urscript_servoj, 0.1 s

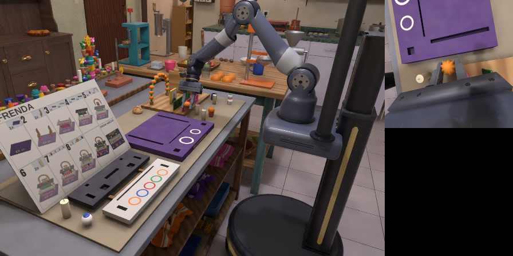R joints 4 54 77 34 59 -121, 558 74 74, -6 48 -87, 99 12 0, 29. Torso joints 502. Base. Camera -22 1249 595, 38 -82 -44, -90 -44 4
servoj([0.0663, 0.9459, 1.3451, 0.5908, 1.0344, -2.1127])
rq_move(189)
set_torso([0.502])
set_base([0.000, 0.000, 0.0000])

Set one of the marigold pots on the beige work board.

servoj([0.0852, 0.9524, 1.3764, 0.5501, 1.0596, -2.2245])
rq_move(196)
set_base([0.000, 0.000, 0.0002])
